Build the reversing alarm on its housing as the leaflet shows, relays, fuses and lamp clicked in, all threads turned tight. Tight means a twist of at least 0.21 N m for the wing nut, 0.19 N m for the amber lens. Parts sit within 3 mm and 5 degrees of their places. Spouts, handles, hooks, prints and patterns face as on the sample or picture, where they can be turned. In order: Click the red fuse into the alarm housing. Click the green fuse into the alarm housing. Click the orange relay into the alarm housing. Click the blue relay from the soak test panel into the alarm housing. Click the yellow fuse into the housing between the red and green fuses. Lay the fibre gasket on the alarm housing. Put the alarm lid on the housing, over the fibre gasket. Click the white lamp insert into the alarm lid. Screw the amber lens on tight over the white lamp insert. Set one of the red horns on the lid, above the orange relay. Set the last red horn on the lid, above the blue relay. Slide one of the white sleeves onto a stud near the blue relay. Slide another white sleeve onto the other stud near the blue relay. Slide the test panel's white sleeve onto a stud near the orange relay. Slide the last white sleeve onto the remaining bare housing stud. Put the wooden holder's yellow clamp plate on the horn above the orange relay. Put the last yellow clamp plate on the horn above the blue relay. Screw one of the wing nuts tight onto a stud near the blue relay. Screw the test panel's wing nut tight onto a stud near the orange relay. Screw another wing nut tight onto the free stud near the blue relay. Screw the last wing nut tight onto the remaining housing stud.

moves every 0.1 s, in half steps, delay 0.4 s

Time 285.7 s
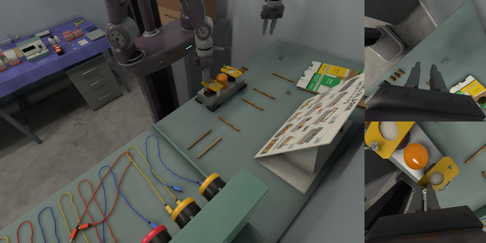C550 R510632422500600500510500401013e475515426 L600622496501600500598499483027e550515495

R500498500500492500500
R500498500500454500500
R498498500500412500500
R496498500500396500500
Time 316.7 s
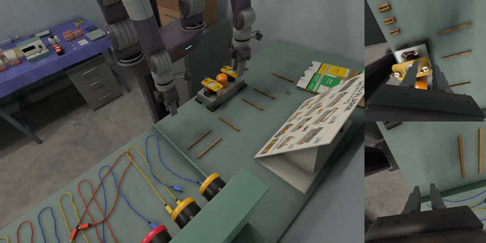C550 R472635378500600501554501416027e455513400 L548631427501600500544499410038e527514458

L498500502500392500500
L498498502500392498500
L498498502500392500500
L498498500500392500500
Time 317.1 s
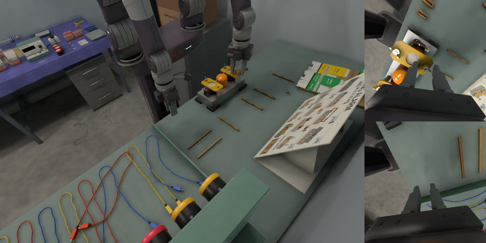C550 R472635378500600501554501416027e455513400 L548630427501600501596499472038e527514457

L500498500500392500500
L500498500500392500500
L500500502500392500500
L498500502500392500500
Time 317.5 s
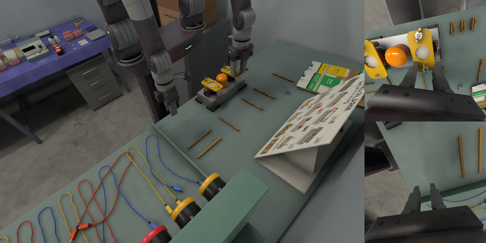C550 R472635378500600501554501416027e455513400 L548631427500600501586499552038e527514457

L498498502500392500500
L500498500500392498500
L500498500500392498500
L498498502500392500500
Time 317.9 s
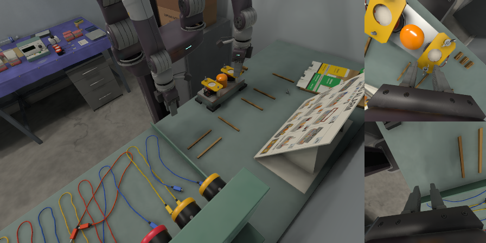C550 R472635378500600501554501416027e455513400 L548631427499600501520499598038e527515457

L498498502500392500500
L500498502500392500500
L500498502500392498500
L500498502500392498500
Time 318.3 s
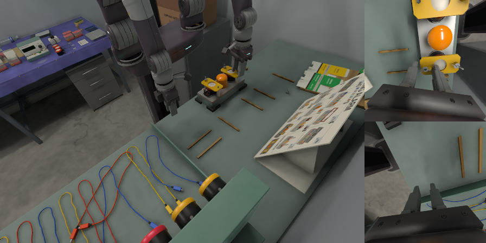C550 R472635378500600501554501416027e455513400 L548631427499600500441499581038e527514457

L498498502500392500500
L498500502500418500500
L500500502500460500500
hold
